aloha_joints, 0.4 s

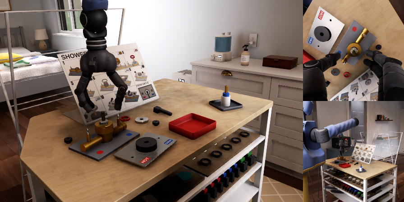R joints 103 6 -113 84 -70 16 141, 785 108 136, 0 0 -100, 89 45 0, 68, tips 0 -49 177, 15 42 178, -15 42 178. Torso joints 742. Camera 233 694 420, 50 -80 -33, -85 -52 -4
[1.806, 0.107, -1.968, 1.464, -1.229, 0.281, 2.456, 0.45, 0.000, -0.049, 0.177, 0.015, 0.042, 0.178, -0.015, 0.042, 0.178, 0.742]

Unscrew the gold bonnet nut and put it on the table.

[1.767, 0.103, -1.977, 1.455, -1.212, 0.244, 2.460, 0.40, 0.000, -0.041, 0.176, 0.015, 0.038, 0.178, -0.015, 0.038, 0.178, 0.742]
